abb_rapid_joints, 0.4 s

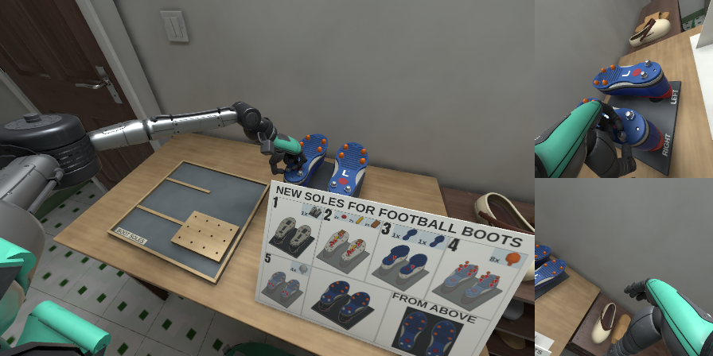R joints -2 128 37 88 117 -77 21, 480 -335 551, 0 0 -100, 100 0 0, 96, tips 15 -12 123, 21 106 124, 4 106 125, -13 107 122, -28 104 102. L joints 85 49 -89 90 91 -47 -15, 564 140 133, -1 0 -100, -62 79 1, 12, tips 17 -27 107, 17 -65 108, 6 -43 66, -9 -41 59, -22 -40 53. Torso joints 260. Base. Head 20 39. Camera 127 29 556, 66 27 -70, 34 -94 -4
T_ROB_R: MoveAbsJ [-1.9,128.1,36.7,88.4,117.2,-77.2,20.7], vmax, fine, tool0;
T_ROB_R: g_MoveTo 96.0;
T_ROB_R: Set_thumb [14.9,-12.0,123.1];
T_ROB_R: Set_index [21.1,105.6,124.2];
T_ROB_R: Set_middle [4.0,106.3,125.3];
T_ROB_R: Set_ring [-12.5,106.7,121.6];
T_ROB_R: Set_little [-28.1,104.4,102.2];
T_ROB_L: MoveAbsJ [84.6,49.3,-89.0,90.2,91.2,-46.5,-14.6], vmax, fine, tool0;
T_ROB_L: g_MoveTo 11.9;
T_ROB_L: Set_thumb [17.4,-27.5,107.0];
T_ROB_L: Set_index [17.4,-65.3,108.0];
T_ROB_L: Set_middle [6.4,-43.4,66.0];
T_ROB_L: Set_ring [-9.5,-40.8,58.6];
T_ROB_L: Set_little [-21.9,-40.2,53.2];
Set_torso [259.7];
Set_base [0.0,0.0,0.0];
Set_head [20.0,39.0];

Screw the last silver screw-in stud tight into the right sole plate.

T_ROB_L: MoveAbsJ [86.0,49.2,-92.3,102.5,52.7,-55.8,51.8], vmax, fine, tool0;
T_ROB_L: g_MoveTo 14.6;
T_ROB_L: Set_thumb [17.4,-25.9,105.9];
T_ROB_L: Set_index [17.1,-67.2,107.3];
T_ROB_L: Set_middle [6.4,-43.3,73.6];
T_ROB_L: Set_ring [-9.4,-39.8,64.6];
T_ROB_L: Set_little [-20.8,-38.9,59.3];
Set_base [0.1,0.1,0.0];
